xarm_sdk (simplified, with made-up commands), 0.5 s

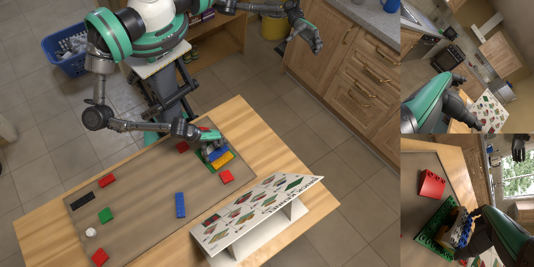R 507 -108 946, 56 -3 -83, 6 100 0, 64, tips 14 -6 124, 15 100 125, 6 45 63, -10 42 56, -22 42 51. L 475 376 1190, 39 -92 -2, -92 -39 2, 96, tips 15 12 123, 21 -106 124, 4 -106 125, -13 -107 122, -28 -104 102. Base. Camera 892 -485 2014, -40 31 -86, 66 75 -4
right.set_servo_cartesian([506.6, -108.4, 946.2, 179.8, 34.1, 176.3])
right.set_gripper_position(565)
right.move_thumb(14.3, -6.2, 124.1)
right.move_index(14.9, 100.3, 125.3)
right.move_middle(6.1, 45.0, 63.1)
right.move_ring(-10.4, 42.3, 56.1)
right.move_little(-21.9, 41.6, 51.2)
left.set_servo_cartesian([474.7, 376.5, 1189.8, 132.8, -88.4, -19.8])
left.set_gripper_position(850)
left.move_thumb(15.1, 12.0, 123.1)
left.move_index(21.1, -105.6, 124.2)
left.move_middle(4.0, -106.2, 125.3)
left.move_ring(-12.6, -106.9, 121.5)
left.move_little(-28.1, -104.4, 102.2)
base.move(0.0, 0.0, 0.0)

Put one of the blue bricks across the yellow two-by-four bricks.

right.set_servo_cartesian([506.2, -108.0, 956.0, 179.9, 34.0, 176.3])
right.set_gripper_position(630)
right.move_thumb(14.9, -13.3, 122.6)
right.move_index(15.4, 106.2, 123.5)
right.move_middle(6.1, 43.9, 67.1)
right.move_ring(-10.4, 42.3, 59.1)
right.move_little(-21.9, 40.6, 52.2)
left.set_servo_cartesian([474.8, 376.5, 1189.7, 132.5, -88.4, -19.5])
base.move(0.1, 0.2, 0.0)
